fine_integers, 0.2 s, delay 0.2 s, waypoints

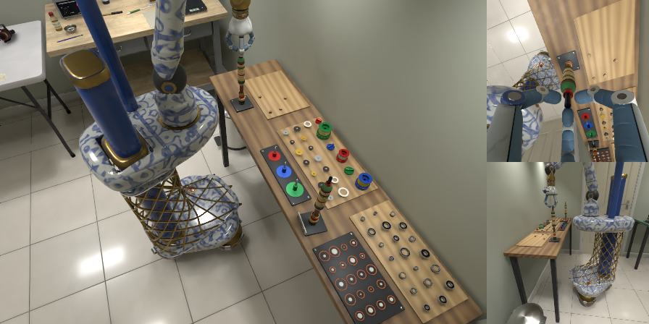R 407 62 1064, -1 0 -100, 43 -90 -1, 23, tips 0 -20 132, 17 10 132, -17 10 132. Base. Camera -251 -774 1760, 37 46 -81, 77 -63 -1
40708,6176,106450,-30571,-6982,163,2303,0,-1957,13241,1730,964,13238,-1657,965,13242,0,0,0

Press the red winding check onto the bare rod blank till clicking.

40708,6176,106050,-30557,-6989,181,1455,0,-1457,13241,1330,764,13238,-1257,765,13242,0,9,-1
